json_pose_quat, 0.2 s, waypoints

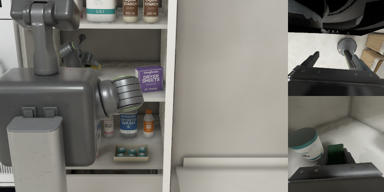R 738 -40 1329, 78 -38 -50, -44 -90 0, 47. L 311 322 1309, 0 0 -100, 0 -100 0, 110. Camera -954 -269 1788, 94 -2 -35, -1 -100 1
{"right": {"position": [0.738, -0.040, 1.329], "rotation": [0.113, 0.845, -0.193, 0.485], "gripper": 0.047}, "left": {"position": [0.311, 0.322, 1.309], "rotation": [0.001, 1.000, 0.000, -0.001], "gripper": 0.110}}

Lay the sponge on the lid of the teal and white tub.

{"right": {"position": [0.737, -0.037, 1.330], "rotation": [0.113, 0.843, -0.193, 0.489], "gripper": 0.046}, "left": {"position": [0.311, 0.321, 1.308], "rotation": [0.000, 1.000, 0.000, 0.000]}}
